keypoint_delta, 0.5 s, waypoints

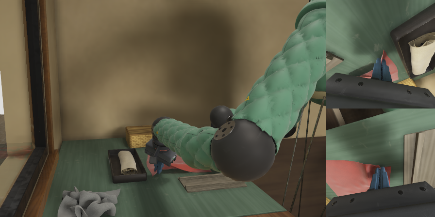R 185 447 1180, -19 98 10, 25 14 -96, 2. L -16 446 1130, -10 88 46, -83 -33 45, 2. Base. Camera 467, 0 18 98, 100 -1 0

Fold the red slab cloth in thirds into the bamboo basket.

R507500498505500504507501495 L500501499496498503503501499 B500500500
